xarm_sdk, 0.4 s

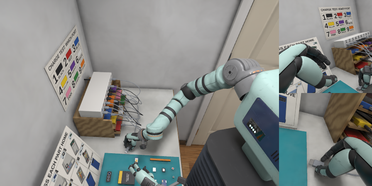R 479 -255 15, 32 25 -91, 67 -74 3, 5, tips 13 26 105, 13 51 105, 5 37 62. L 453 -66 208, 3 -72 -69, -78 42 -47, 26, tips 13 -20 104, 18 -58 105, 4 -58 105. Base. Camera 509 192 875, -14 -69 -71, -98 19 0
right.set_servo_cartesian([479.4, -255.4, 15.5, 177.9, -23.9, 42.7])
right.set_gripper_position(54)
right.move_thumb(13.0, 26.4, 104.7)
right.move_index(13.1, 51.5, 105.2)
right.move_middle(5.1, 36.8, 62.3)
left.set_servo_cartesian([452.8, -66.0, 207.8, -146.0, -33.3, -138.9])
left.set_gripper_position(270)
left.move_thumb(12.9, -20.2, 104.2)
left.move_index(17.6, -58.5, 105.2)
left.move_middle(3.6, -58.3, 104.7)
base.move(0.0, 0.0, 0.0)

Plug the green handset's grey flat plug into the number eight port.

right.set_servo_cartesian([478.8, -255.8, 14.3, 178.4, -38.3, 33.9])
right.set_gripper_position(11)
right.move_thumb(12.9, 29.1, 103.7)
right.move_index(13.1, 49.6, 104.1)
right.move_middle(5.1, 36.8, 60.9)
left.set_servo_cartesian([453.1, -66.1, 207.7, -146.0, -33.3, -138.9])
left.set_gripper_position(275)
left.move_thumb(13.1, -19.8, 104.2)
left.move_index(17.6, -58.7, 105.3)
left.move_middle(3.6, -58.4, 104.8)
